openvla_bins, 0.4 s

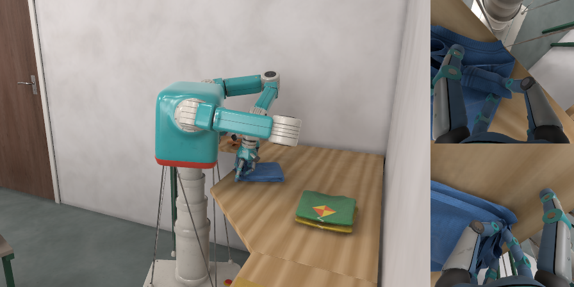R 117 128 1493, -15 93 34, -90 -27 35, 0, tips 0 -8 121, 75 0 122, 0 5 119, -75 0 122. L 143 75 1615, -19 92 35, -89 -31 33, 0, tips 0 8 121, 76 0 122, 0 -5 119, -76 0 122. Base. Camera 564, 0 -96 -28

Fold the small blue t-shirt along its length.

128 126 125 128 128 128 0 128 128 128 128 128 128 128 128 128 128 128 128 125 134 128 128 128 128 0 128 128 128 128 128 128 128 128 128 128 128 128 128 128 128
